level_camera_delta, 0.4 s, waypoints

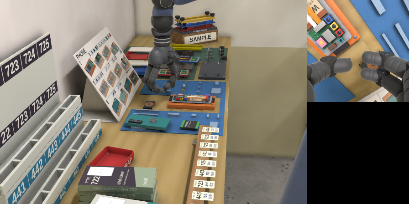R 11 600 1425, -3 100 -2, -78 -4 -62, 13, tips 0 -20 159, 15 15 160, -15 15 160. Camera 657, -1 41 91, 100 4 0

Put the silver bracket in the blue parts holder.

R526500502500542499497t500502500i500499500m500499500
